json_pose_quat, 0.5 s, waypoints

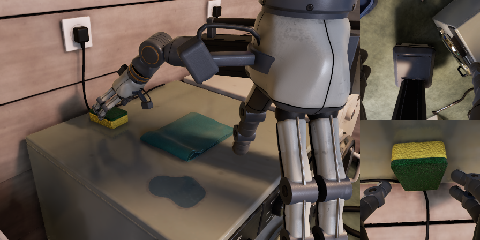R 726 -660 51, 46 -45 -77, 70 72 0, 77, tips 0 -47 146, 12 47 147, -12 47 147. L 557 -50 250, 0 0 -100, 0 -100 0, 126, tips 0 75 145, 12 -74 147, -12 -74 147. Camera 670 155 427, -14 -88 -46, -99 14 3
{"right": {"position": [0.726, -0.660, 0.051], "rotation": [0.318, 0.353, 0.871, -0.127], "gripper": 0.077, "thumb": [0.000, -0.047, 0.146], "index": [0.012, 0.047, 0.147], "middle": [-0.012, 0.047, 0.147]}, "left": {"position": [0.557, -0.050, 0.250], "rotation": [0.001, -1.000, 0.001, 0.000], "gripper": 0.126, "thumb": [0.000, 0.075, 0.145], "index": [0.012, -0.074, 0.147], "middle": [-0.012, -0.074, 0.147]}}

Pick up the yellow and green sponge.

{"right": {"position": [0.734, -0.667, 0.033], "gripper": 0.080, "thumb": [0.000, -0.050, 0.146], "index": [0.012, 0.048, 0.147], "middle": [-0.012, 0.048, 0.147]}}
